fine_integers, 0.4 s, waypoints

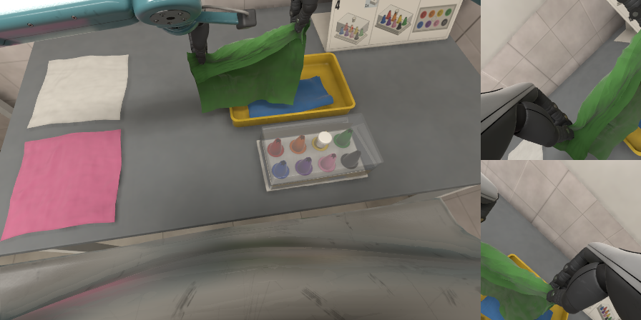R 492 -169 276, 5 0 -100, 100 -1 5, 0, tips 16 34 124, 22 46 124, 5 44 124. L 494 12 225, 6 0 -100, -100 1 -6, 0, tips 16 -38 125, 21 -50 126, 5 -48 125. Base. Head -9 66. Camera 118 -9 546, 40 -6 -91, -15 -99 0
49185,-16860,27584,22063,21870,474,0,1646,3410,12392,2157,4622,12430,458,4430,12433,49437,1151,22466,-21796,22073,-644,0,1572,-3807,12523,2133,-5002,12557,524,-4780,12539,0,0,0,-1497,11493

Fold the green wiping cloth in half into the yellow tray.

48914,-11459,27565,22122,21938,364,0,1862,6440,11000,1759,2637,11376,514,3689,11932,49202,6643,22399,-20886,22917,-639,0,1945,-7324,10766,1840,-2704,11389,495,-3703,11889,-11,-46,0,-1507,11489
